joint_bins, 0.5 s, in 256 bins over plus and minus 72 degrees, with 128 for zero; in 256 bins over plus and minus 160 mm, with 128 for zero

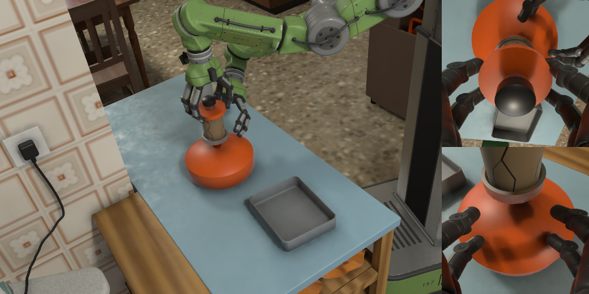R joints -5 2 29 57 70 -68 40, 620 17 100, 45 71 -54, 84 -54 -1, 75, tips 18 -45 147, 18 45 147, -18 45 147, -18 -45 146. L joints -13 50 2 58 125 142 162, 650 67 213, 0 0 -100, -91 -42 0, 66, tips 19 41 146, 18 -41 147, -18 -41 146, -18 41 147. Torso joints 812. Base. Camera 762 1087 900, -9 -78 -62, -96 23 -14

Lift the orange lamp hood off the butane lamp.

128 128 128 128 128 128 128 152 128 128 128 128 128 128 128 128 128 128 128 128 141 121 142 131 109 151 109 103 128 128 128 128 128 128 128 128 128 128 128 128 128 128 128 128
